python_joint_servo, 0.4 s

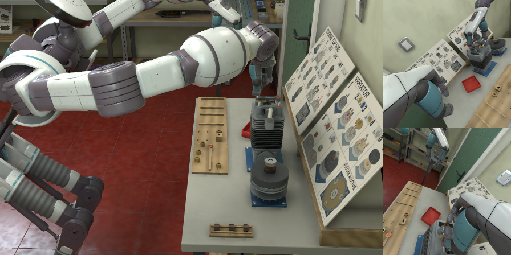R joints -29 138 74 86 128 -58 -33, 823 -113 237, 1 3 -100, 36 93 3, 2, tips 24 41 133, 27 73 135, 9 55 84. L joints 146 58 -84 113 87 -76 37, 719 197 286, 0 0 -100, -94 35 0, 11, tips 21 -36 153, 23 -80 155, 9 -54 93. Torso joints 275. Base. Camera 686 -1513 896, -5 87 -49, 100 5 -1
right.servo_j([-0.499, 2.414, 1.287, 1.497, 2.239, -1.019, -0.568])
right.gripper.move(0.002)
right.move_thumb(0.024, 0.041, 0.133)
right.move_index(0.027, 0.073, 0.135)
right.move_middle(0.009, 0.055, 0.084)
left.servo_j([2.550, 1.009, -1.470, 1.969, 1.512, -1.334, 0.653])
left.gripper.move(0.011)
left.move_thumb(0.021, -0.036, 0.153)
left.move_index(0.023, -0.080, 0.155)
left.move_middle(0.009, -0.054, 0.093)
torso.move(0.275)
base.move(0.000, 0.000, 0.000)

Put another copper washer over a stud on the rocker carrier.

right.servo_j([-0.500, 2.413, 1.285, 1.502, 2.232, -1.008, -0.569])
right.gripper.move(0.000)
right.move_thumb(0.024, 0.043, 0.132)
right.move_index(0.027, 0.071, 0.135)
